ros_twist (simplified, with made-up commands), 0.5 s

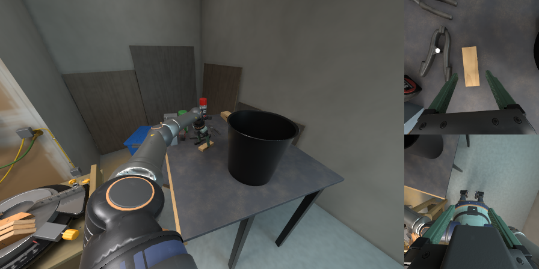R 284 19 517, 0 0 -100, 0 -100 0, 80. L 481 667 52, 28 8 -96, 22 -98 -1, 67. Camera 88 76 552, 46 72 -53, 84 -54 0

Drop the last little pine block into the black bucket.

right_twist: {linear: {x: 0.000, y: 0.000, z: 0.000}, angular: {x: 0.00, y: 0.00, z: 0.00}}
right_gripper: {position: 0.080}
left_twist: {linear: {x: 0.017, y: 0.005, z: -0.057}, angular: {x: 0.00, y: 0.00, z: 0.00}}
left_gripper: {position: 0.017}
